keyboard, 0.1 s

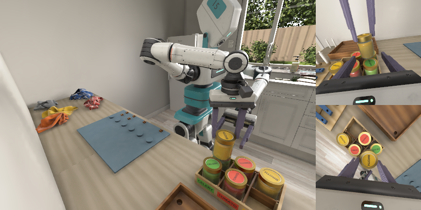R 227 333 438, 0 100 0, -98 0 21, 68. L 264 400 485, -66 27 -70, -73 -1 68, 100. Base. Camera 1419, -3 42 91, 100 7 0

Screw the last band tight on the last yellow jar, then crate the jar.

R> d6 r1 s17 q11 x7
